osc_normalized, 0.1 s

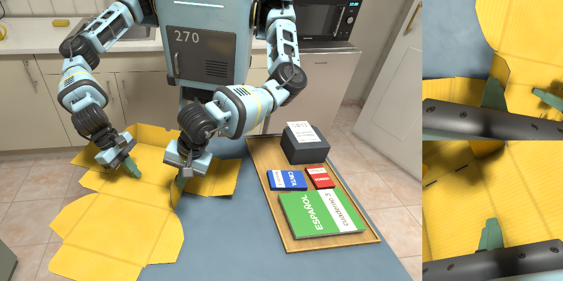R 553 -65 18, 1 51 -86, 98 -15 -8, 0. L 586 94 63, 6 -21 -98, 0 -98 21, 0. Base. Camera 1022 280 612, -74 -18 -64, -26 97 3

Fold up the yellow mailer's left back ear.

[0.000, 0.000, 0.000, 0.000, 0.000, 0.000, 1.00, -0.001, -0.094, -0.072, 0.068, -0.001, -0.006, 1.00, 0.000, 0.000, 0.000]
